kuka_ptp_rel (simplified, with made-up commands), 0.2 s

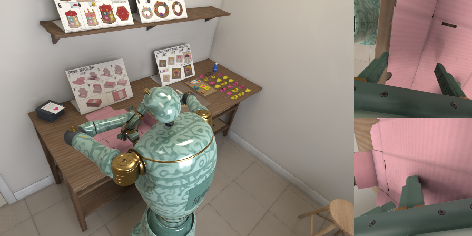R joints 87 41 -93 101 -88 46 -159, 515 -41 816, 4 72 -69, 24 -68 -69, 0. L joints 99 16 -94 116 -133 105 -22, 396 10 839, 6 -1 -100, 100 1 6, 86. Torso joints 217. Base. Camera -344 540 1819, 48 -61 -64, -70 -70 13

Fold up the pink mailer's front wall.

R: PTP_REL {A1 -0.12, A2 0.04, A3 0.17, A4 -0.09, A5 0.58, A6 0.34, A7 -0.80}
L: PTP_REL {A1 1.49, A2 -0.08, A3 1.63, A4 -1.04, A5 0.14, A6 2.19, A7 -1.84}
L: GRIP(85.0)
